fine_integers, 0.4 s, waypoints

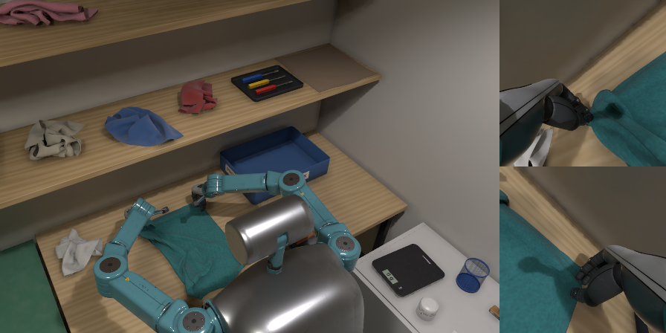R 700 -79 15, 1 0 -100, 100 0 1, 17, tips 15 31 124, 21 63 125, 4 63 125. L 701 184 28, 0 0 -100, -99 -15 0, 0, tips 12 -48 123, 21 -45 124, 2 -50 127. Base. Camera -444 472 1311, 63 -43 -65, -53 -84 4
70000,-7936,1548,22162,22221,66,1682,1550,3144,12377,2093,6311,12498,424,6342,12484,70134,18371,2776,-23760,20503,-26,0,1229,-4751,12263,2118,-4464,12365,183,-4996,12671,0,0,0

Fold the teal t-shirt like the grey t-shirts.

69936,-8031,1177,22192,22211,-3,1953,1557,3010,12359,2091,6377,12521,422,6342,12490,70301,16552,2269,-23764,20498,-17,0,1976,-7668,10610,1779,-2533,11296,515,-3645,11857,-4,3,-1
